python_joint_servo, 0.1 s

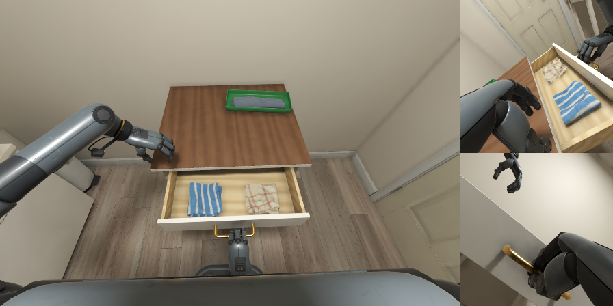R joints -18 21 -66 74 -113 -72 133, 281 -22 715, 76 -1 -64, 64 1 76, 0, tips 17 40 122, 24 51 123, 6 50 123, -13 55 120. L joints 20 64 -27 108 99 -68 -57, 499 234 902, 0 -5 -100, -9 99 -5, 50, tips 17 -14 123, 27 -80 125, 6 -80 124, -16 -80 121. Torso joints 695. Base. Head -2 54. Camera 124 -2 1440, 59 -2 -81, -3 -100 0
right.servo_j([-0.320, 0.364, -1.147, 1.284, -1.964, -1.264, 2.327])
right.gripper.move(0.000)
right.move_thumb(0.017, 0.040, 0.122)
right.move_index(0.024, 0.051, 0.123)
right.move_middle(0.006, 0.050, 0.123)
right.move_ring(-0.013, 0.055, 0.120)
left.servo_j([0.356, 1.123, -0.464, 1.878, 1.731, -1.189, -0.999])
left.gripper.move(0.050)
left.move_thumb(0.017, -0.014, 0.123)
left.move_index(0.027, -0.080, 0.125)
left.move_middle(0.006, -0.080, 0.124)
left.move_ring(-0.016, -0.080, 0.121)
torso.move(0.695)
base.move(0.000, 0.000, 0.000)
head.move(-0.029, 0.942)

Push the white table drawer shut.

right.servo_j([-0.307, 0.361, -1.138, 1.293, -1.955, -1.250, 2.318])
right.move_thumb(0.021, 0.066, 0.110)
right.move_index(0.023, 0.037, 0.117)
right.move_middle(0.006, 0.046, 0.121)
right.move_ring(-0.013, 0.052, 0.119)
left.servo_j([0.357, 1.121, -0.465, 1.876, 1.731, -1.189, -1.001])
left.move_index(0.027, -0.079, 0.125)
left.move_middle(0.006, -0.079, 0.124)
left.move_ring(-0.016, -0.079, 0.121)
head.move(-0.031, 0.943)
